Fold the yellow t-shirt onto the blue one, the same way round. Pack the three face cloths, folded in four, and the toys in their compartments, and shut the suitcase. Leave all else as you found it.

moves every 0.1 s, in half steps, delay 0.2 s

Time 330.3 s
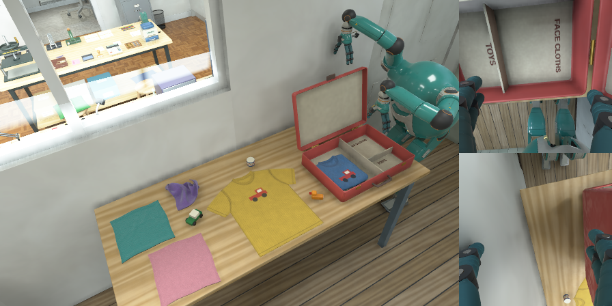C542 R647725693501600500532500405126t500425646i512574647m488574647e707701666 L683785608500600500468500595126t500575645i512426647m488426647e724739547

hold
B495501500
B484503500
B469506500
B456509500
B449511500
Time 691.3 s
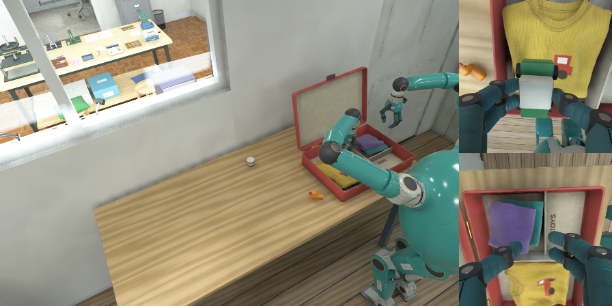C542 R689775592500600500548500412032t500475645i512524647m488524646e764719589 L620782547500600500588500548035t500526645i512475646m488475646e580721485

R531500508 L559502516
R527500508 L555502514
R527500508 L553502515e529486538
R529500508500498498500 L555504516e531486538
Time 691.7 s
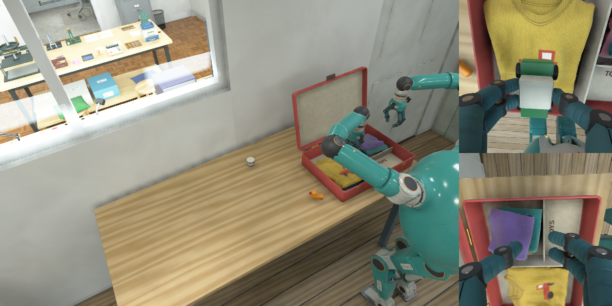C542 R695775593500600500548500412032t500475645i512524647m488524646e770720589 L632783550500600500588500548035t500526645i512475646m488475646e584720494

R529500508 L555504516e531490538
R529500510 L553504515500502500500
R529500510 L553504515
R529500510 L553506515
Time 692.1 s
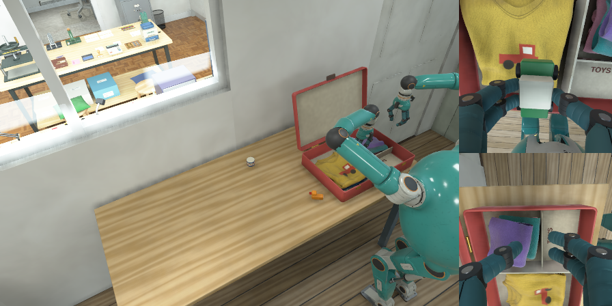C542 R702775596500600500549500413032t500475645i512524647m488524646e776721587 L646783554500600500588500548035t500526645i512475646m488475646e593717505

R529502508 L551506515m500512497
R529502508 L549506515
R529500510 L549506515
R529500510498500500500 L549506515e538492528
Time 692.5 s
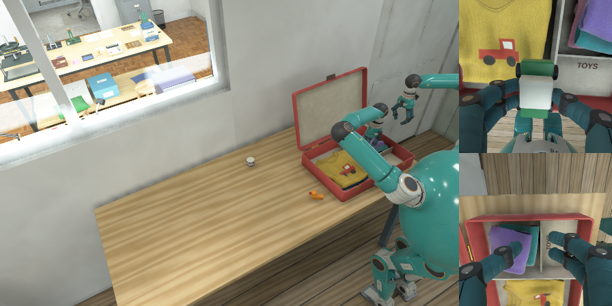C542 R707775597500600500549500413032t500475645i512524647m488524646e781723586 L656785557500600500588501547035t500526645i512475646m488475646e598716511

R529500510 L549508515
R527502510 L549512515
R527502510 L547516515
R529502510 L545520515
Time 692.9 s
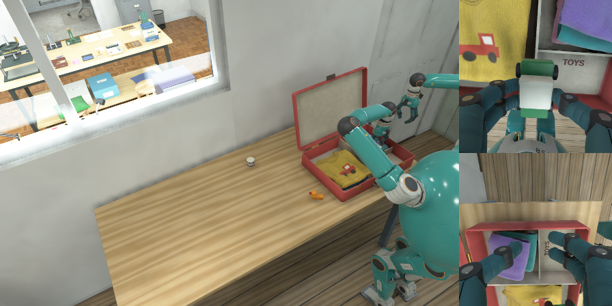C542 R714775600500600499549499413032t500475645i512524647m488524646e786724584 L667786561500600500588501547035t500526645i512475646m488475646e607716518

R529504510 L545524515
R529506510 L545528515
R529506510 L545532515
R529504510 L543536515502500498500
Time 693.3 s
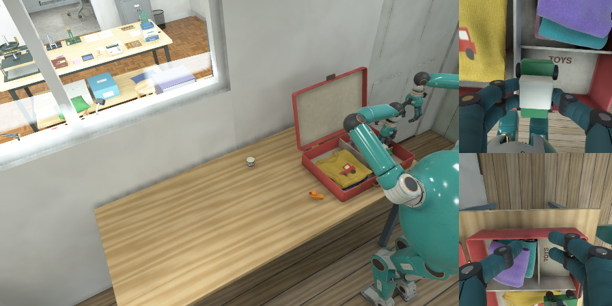C542 R720775602500600500549500413032t500475645i512524647m488524646e791726582 L677791564500600500588501547035t500526645i512475646m488475646e615718525

R527504510 L543538513
R529506512 L543538513
R527506510 L539536514
R516504507 L523522509
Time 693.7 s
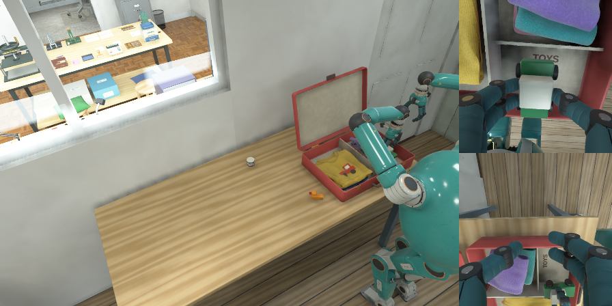C542 R726777604500600500549500413032t500475645i512524647m488524646e796728580 L687798567500600500588500547035t500526645i512475646m488475646e624723531

hold
hold
L500500500
L500502500
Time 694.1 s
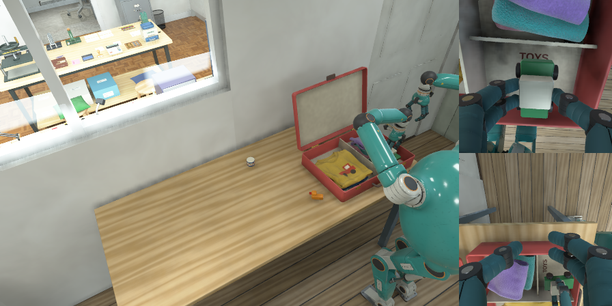C542 R730777606500600499549499413032t500475645i512524647m488524646e798729578 L692803569500600500588500547035t500526645i512475646m488475646e629726535

L500514500e506500502
Re500496498 L500528500
L500532500500502500500
L498532500
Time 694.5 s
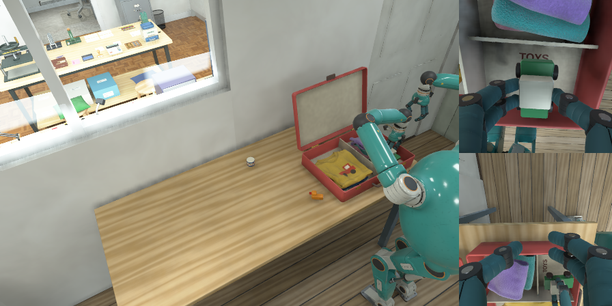C542 R730777606500600500549499413032t500475645i512524647m488524646e798729578 L692805569500600500588500547035t500526645i512475646m488475646e629726535

L500534498
L500534500
L500534500500500502500
L500530500
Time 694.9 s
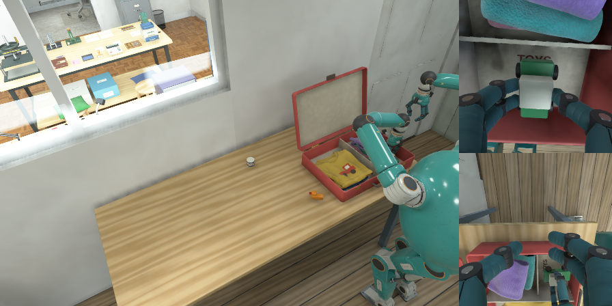C542 R730777606500600500549499413032t500475645i512524647m488524646e798729578 L692813569500600500589500547035t500526645i512475646m488475646e630730537

L500518500
hold
hold
hold
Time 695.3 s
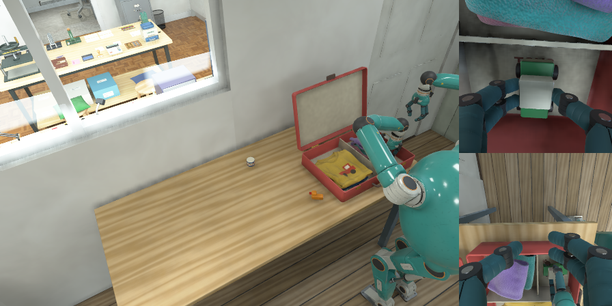C542 R730777606500600500549499413032t500475645i512524647m488524646e798729578 L692819569500600500588500547035t500526645i512475646m488475646e631733537

L500500500
L500504500
L500506500
L500506500
L500506500
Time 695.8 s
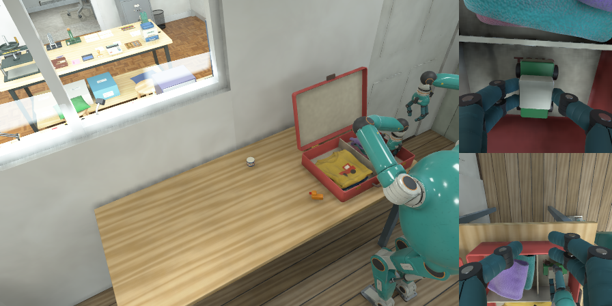C542 R730777606500600500549499413032t500475645i512524647m488524646e798729578 L692819569500600500589500547035t500526645i512475646m488475646e631733538

L500506500
L500506500
L500508498
L500510498
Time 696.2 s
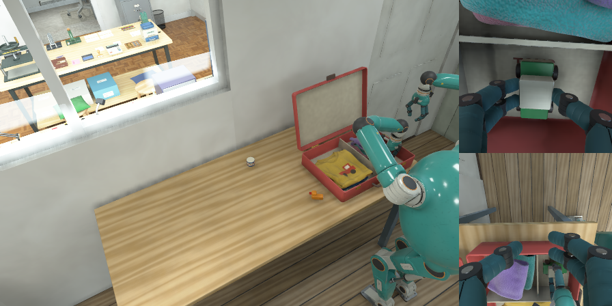C542 R730777606500600500549499413032t500475645i512524647m488524646e798729578 L692820569500600500588500547035t500527645i512475646m488475646e631734538

L500498500
hold
hold
hold
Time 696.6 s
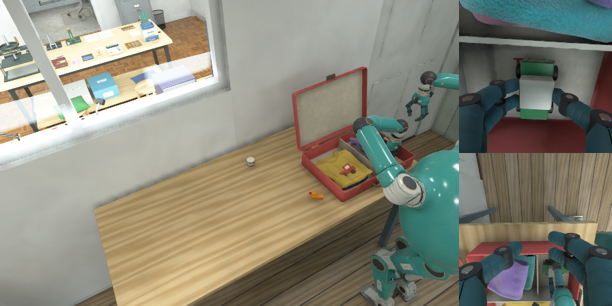C542 R730777606500600500549499413032t500475645i512524647m488524646e798729578 L692821569500600500588500547035t500527645i512475646m488475646e631734538

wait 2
L502500498t500490498i500507499m500507499
Lt500498500i500501500m500501500
L500500500498500498500t500501500i500499500m500499500
L500500500t500502500i500498500m500498500
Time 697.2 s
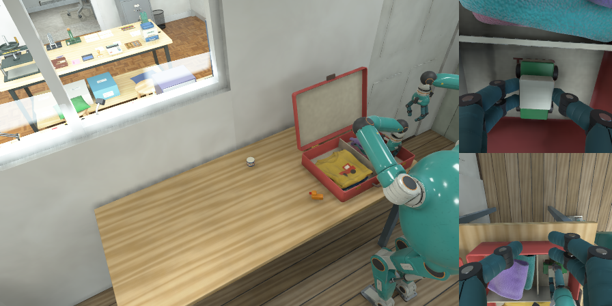C542 R730777606500600500549499413032t500475645i512524647m488524646e798729578 L692820569500600500588500547036t500527645i512475647m488474647e631734538

Lt500503500i500497500m500497500
Lt500506500i500493500m500494500
Lt500506500m500494500
Lm500495500
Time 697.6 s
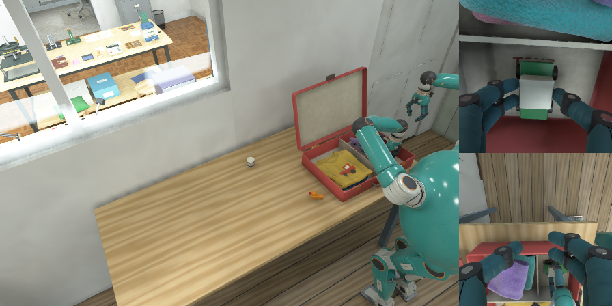C542 R730777606500600500549499413032t500475645i512524647m488524646e798729578 L692820569500600499588500547042t500530646i512472647m488472647e631734538

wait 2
Li500499500
hold
L500494500
L500464500502498500500
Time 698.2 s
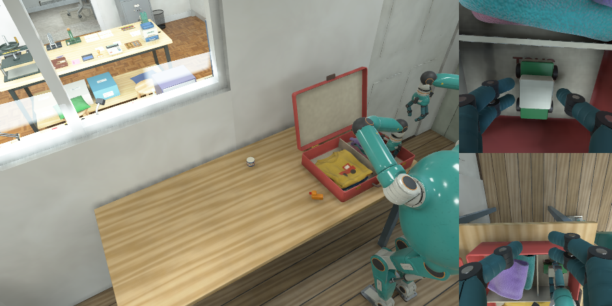C542 R730777606500600500549499413032t500475645i512524647m488524646e798729578 L692820569500600499588500547052t500535645i512466647m488466647e631734538

L500430500
L500420500
L498426500
R500500500 L498438500500498502500
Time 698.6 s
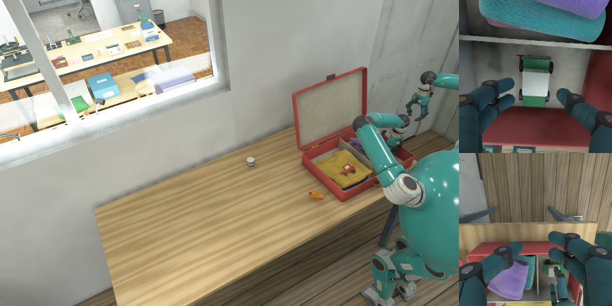C542 R730777606500600500549499413032t500475645i512524647m488524646e798729578 L692810569500600500588499547052t500535645i512466647m488466647e630730536

R498500498 L494446500500496502500
R492500495 L484454495500492500500
R485500489 L469460490500488500500
R477502483 L453462485500486500500e462470470
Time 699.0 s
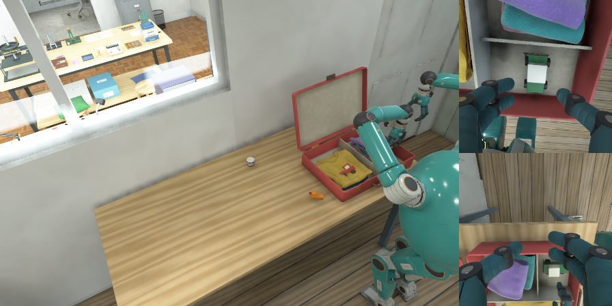C542 R729777606500600500549499413032t500475645i512524647m488524646e798729578 L691797569500600501587500549052t500535645i512466647m488466647e629723533

R471502480 L441464482500486500500
R464502474 L430468478498484500500
R460502473 L422470475498484500500
R458502471 L418474473500486500500
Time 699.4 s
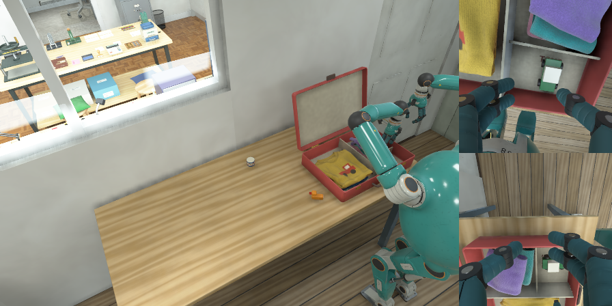C542 R723778601500600500549499413032t500475645i512524647m488524646e794727580 L678788565500600500580500560052t500535645i512466647m488466647e616716524

R456502469 L418478471500486500500
R456502471 L424486473500486500500e445490447
R458504473 L428490477498484500500e451492449
R458504473 L432492478498482500500e455498451
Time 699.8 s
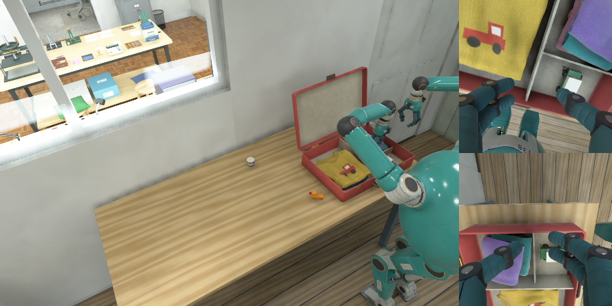C542 R714778595501600500549499413032t500475645i512524647m488524646e789726583 L662783559500600501574499567052t500535645i512466647m488466647e605714516

R458504471 L432496478500480500500
R456502471e460482509 L432496478500478502500
R454502471 L432496476498478502500
R452504469 L434496476500478500500
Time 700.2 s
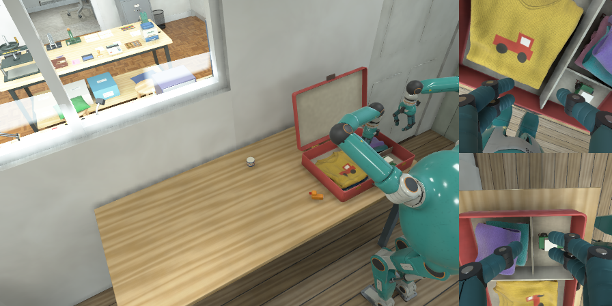C542 R704779588501600500549499413032t500475645i512524647m488524646e779722587 L645782554500600501562499579052t500535645i512466647m488466647e592714501

R450504469500500502500 L434496478500478500500
R450502469 L432496476500478500500
R450504467 L432498476500478500500e472506444
R446504465 L430498476500478500500
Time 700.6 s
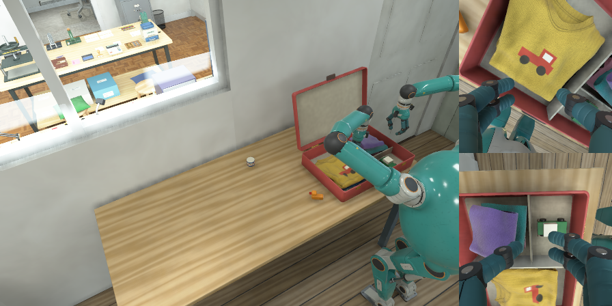C542 R694780582500600500549500413032t500475645i512524647m488524646e770720588 L632781549500600501549499587052t500535645i512466647m488466647e586715493

R444504466 L432496476500478502500
R444504466 L432498476498478502500
R444504464 L430498476498478500500
R441504462e435486492 L430498474500478500500
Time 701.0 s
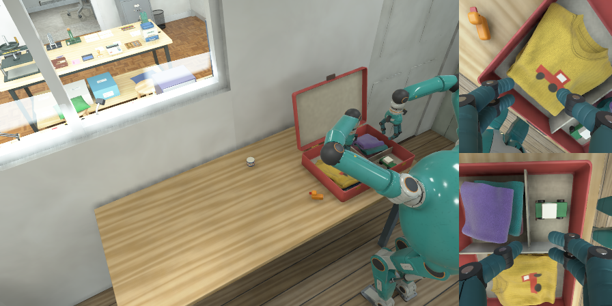C542 R682781574500600500549500413032t500475645i512524647m488524646e757718590 L617780543500600501534499594052t500535645i512466647m488466647e580718480

R439504462 L430500474500478500500
R437504462 L430500474500478500500
R440506464 L434500476500480500500
R465504478 L461500484500488502500
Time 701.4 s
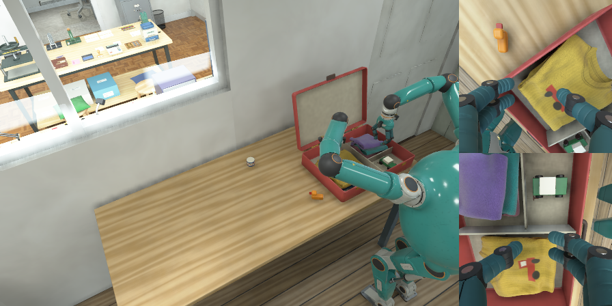C542 R667782564500600500549500413032t500475645i512524647m488524646e738716588 L599780537501600501515499599052t500535645i512466647m488466647e575723466

R490500493 L488500495
hold
hold
hold
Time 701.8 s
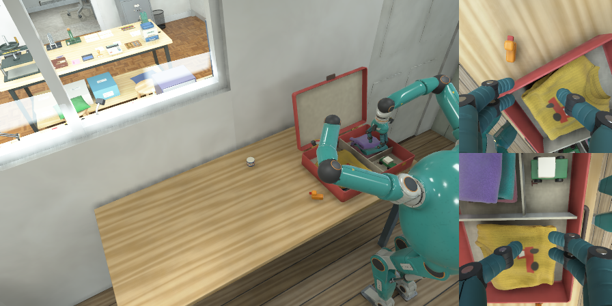C542 R663782561500600500549500413032t500475645i512524647m488524646e733716587 L594780535500600501509499600052t500535645i512466647m488466647e575724463

B500502500
B500505500
B500508500
L498500500 B499512500
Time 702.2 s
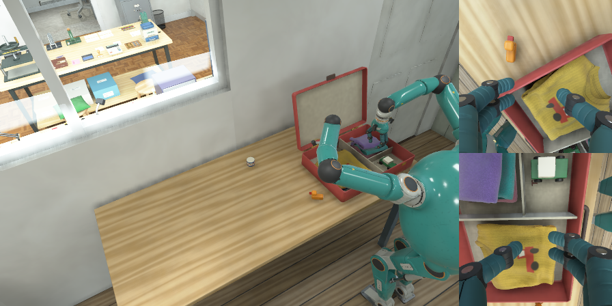C542 R663782561500600500549500413032t500475645i512524647m488524646e733716586 L594780535500600501510499600052t500535645i512466647m488466647e574724463

B499515500
B499519500
B500521500
B500524500
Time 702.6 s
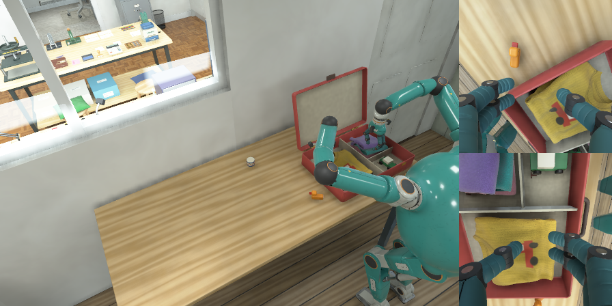C542 R658782558500600500549500413032t500475645i512524647m488524646e729716584 L589780532500600501510499600052t500535645i512466647m488466647e570724460

B499527500
B498529500
B499531500
B499533500
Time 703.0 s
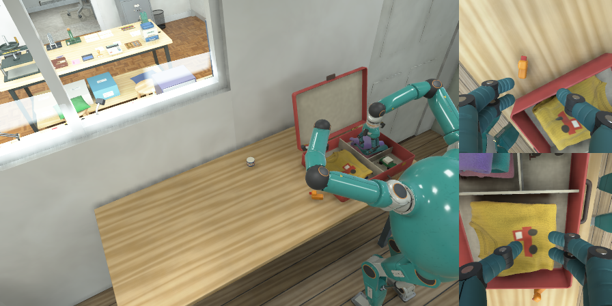C542 R648782553500600500549500413032t500475645i512524647m488524646e720716579 L579780526500600500510500600052t500535645i512466647m488466647e561724455

B499534500
B499536500
B499537500
B498537500
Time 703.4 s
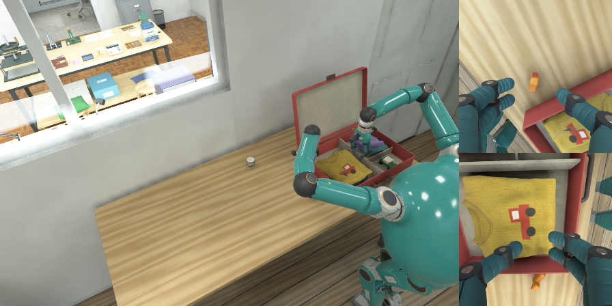C542 R635782545500600500549500413032t500475645i512524647m488524646e707716571 L566780519500600501510499600052t500535645i512466647m488466647e549724448

B498538501
R500500500 B499538501
B499538500
B499538500
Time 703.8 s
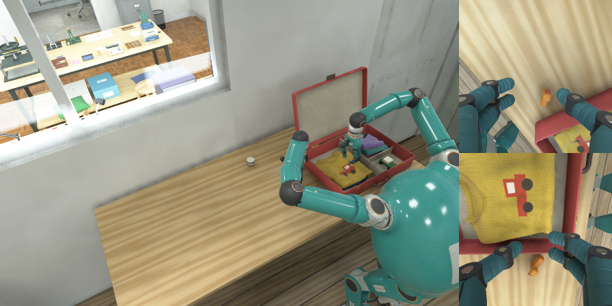C542 R621782536500600500549500413032t500475645i512524647m488524646e693716562 L552780510500600501509499600052t500535645i512466647m488466647e534724439

B498536500
B498535500
B499533500
B499532500
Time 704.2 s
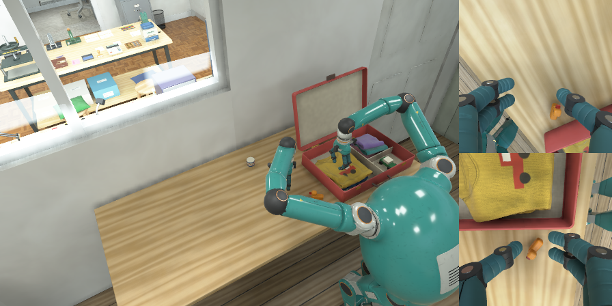C542 R606782527500600500549500413032t500475645i512524647m488524646e678716554 L538780501500600501509499600052t500535645i512466647m488466647e520724430

B499530500
B499528500
B499525500
B499522500
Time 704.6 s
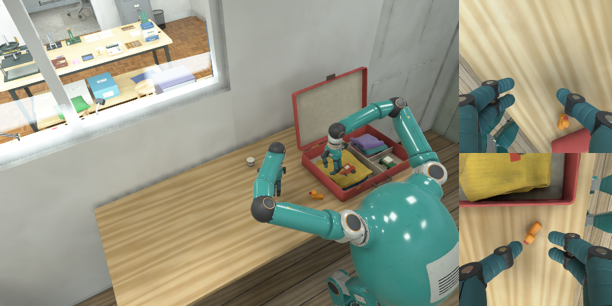C542 R593782519500600500549500413032t500475645i512524647m488524646e664716545 L524780493500600501509499600052t500535645i512466647m488466647e505724421

B500519500
B500517500
B499514500
B499510500
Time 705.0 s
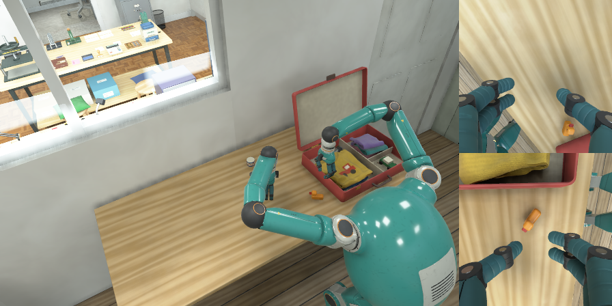C542 R586782515500600500549500413032t500475645i512524647m488524646e657716541 L518780489500600501509499600052t500535645i512466647m488466647e499724417

B500506500
hold
B500502497
B499506490
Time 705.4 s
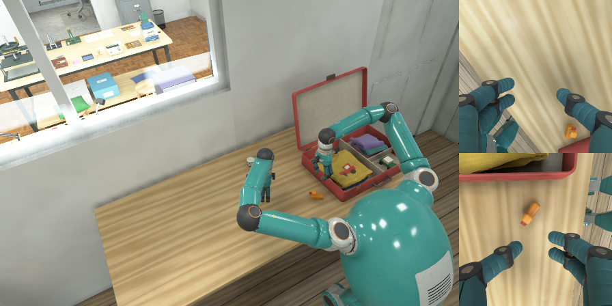C542 R583782513500600500549500413032t500475645i512524647m488524646e653716538 L514780487500600501509499600052t500535645i512466647m488466647e495724415

B499511480
B499516470
B498521462
B498526454
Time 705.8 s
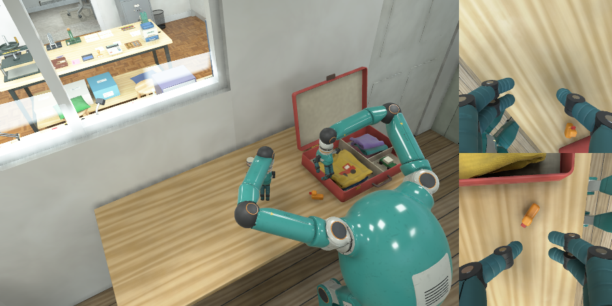C542 R584782513500600500545500411032t500475645i512524647m488524646e655716536 L515780490500600501514499599052t500535645i512466647m488466647e493724418

B498529447
B498531442
B498534439
B498535436
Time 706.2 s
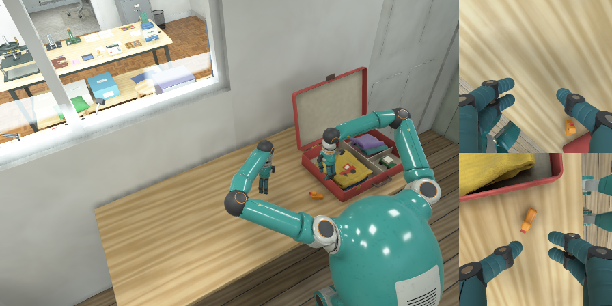C542 R588782513500600500529500404032t500475645i512524647m488524646e663716522 L516780502500600501531499595052t500535645i512466647m488466647e482724436

B498536433
B498536433
B498535435
B499533439
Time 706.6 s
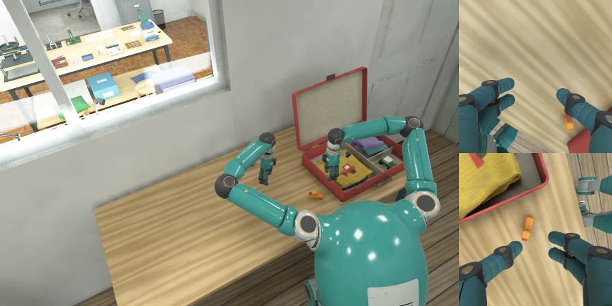C542 R593782512500600500512500401032t500475645i512524647m488524646e667716510 L519780514500600501547500588052t500535645i512466647m488466647e475724452

B499532442
B498529448
B498525454
B498520462
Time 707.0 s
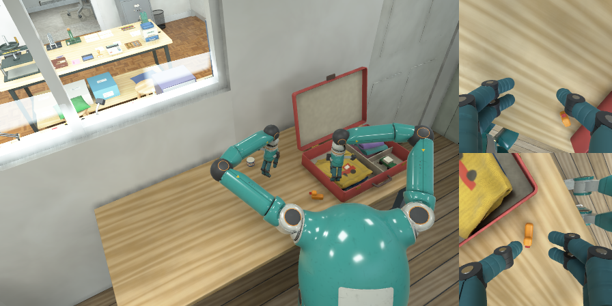C542 R597782510500600500491500400032t500475645i512524647m488524646e670716491 L526780527500600500564500577052t500535645i512466647m488466647e469724478

B499516470
B499511479
B499506488
hold
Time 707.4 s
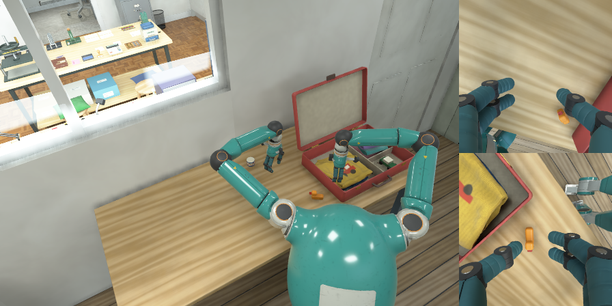C542 R599782508500600500482500402032t500475645i512524647m488524646e670716484 L530780532500600501571499571052t500535645i512466647m488466647e469724488

hold
hold
hold
hold
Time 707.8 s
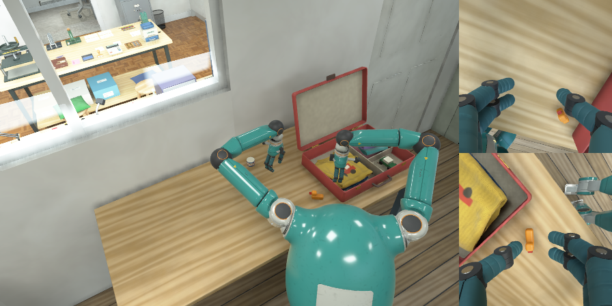C542 R600782508500600500481500402032t500475645i512524647m488524646e670716482 L531780532500600501572499570052t500535645i512466647m488466647e469724490

hold
hold
R494510502t500496500i500504500m500504500 L487508521500494500500t500503500i500497500m500497500
R486518507t500494500i500506500m500506500 L475516542500486500500t500509500i500491500m500490500
R485522509 L471520548500484500500t500509500i500491500m500491500
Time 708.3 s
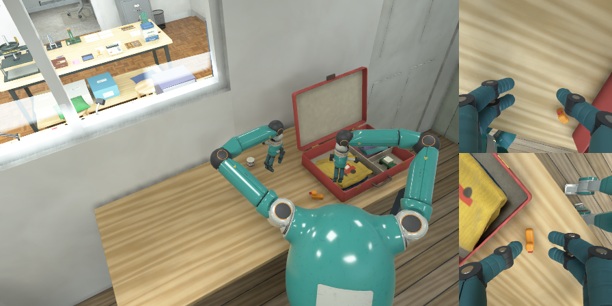C542 R600783508500600500481500402032t500475645i512524647m488524646e669716482 L530780533500600501571499570053t500535645i512466647m488466647e469725490

R485522509 L471518548500484500500
R484522507 L471518546500484500500
R484522507 L471518546500484500500
R484520507 L471518546500484500500
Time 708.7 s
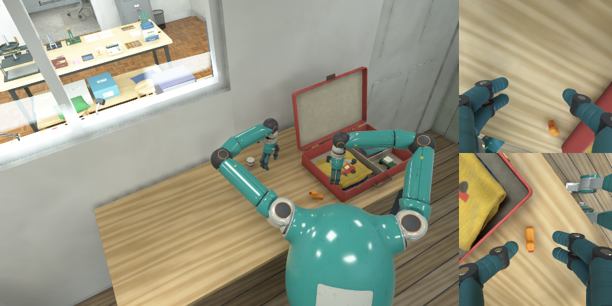C542 R597787510500600500481500402043t500469645i512529647m488529646e667718484 L525784542500600500563500577069t500544646i512458647m488457647e470726492

R484520507500502500500 L473518548502484502500
R487522509 L473518548502484502500
R487522509 L473518546500484500500
R484520507 L473518546500484500500
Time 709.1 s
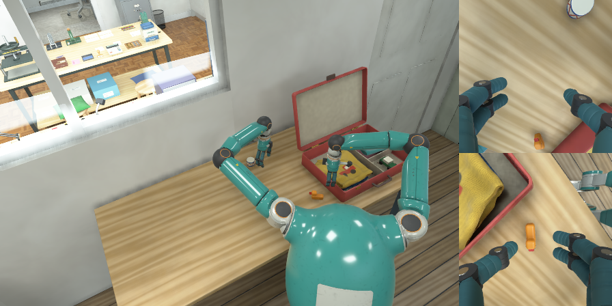C542 R593791511500600500480500402044t500469645i512530647m488530646e663720487 L518788553500600500553500585071t500545645i512457647m488457647e471728495

R484520507 L471518546500484500500e519502519
R484522507 L471518546500484500500
R484522507 L473516548502484500500
R485522509 L473518546502484500500
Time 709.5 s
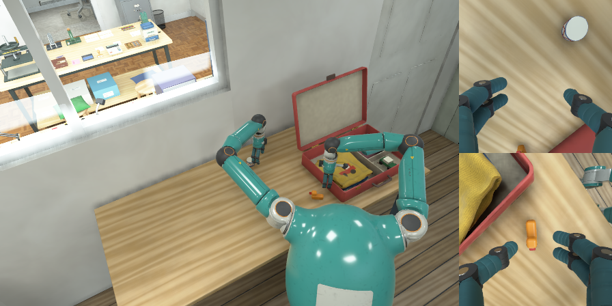C542 R590796513500600500480500402044t500469645i512530647m488530646e660723489 L512792563500600499542501591071t500545645i512457647m488457647e475730499

R487522509 L471518546500484502500
R486520507 L471516546500484502500
R484520507 L473518546500484500500
R484520507 L473518546502484500500
